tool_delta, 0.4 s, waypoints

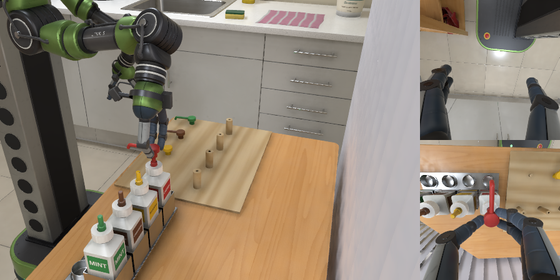R -117 437 714, -1 100 5, 22 -5 98, 17, tips 0 -17 144, 12 17 146, -12 17 146. L -312 634 1389, 0 100 0, -95 0 32, 126, tips 0 75 145, 12 -74 147, -12 -74 147. Base. Camera 1394, 1 50 86, 100 -1 0

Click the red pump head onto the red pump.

R501500511500500500485t500517493i500485495m500485495 L500500500 B500500500
